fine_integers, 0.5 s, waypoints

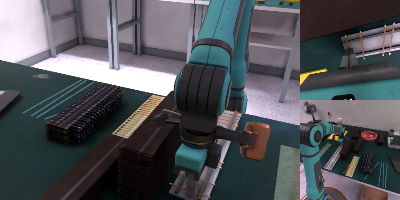R 700 13 23, 0 0 -100, -100 6 0, 2. Camera 1165 100 470, -82 -33 -47, -37 93 1
70019,1347,2313,21563,-22842,-42,208

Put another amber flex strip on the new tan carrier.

65246,1780,12777,21576,-22852,-40,8
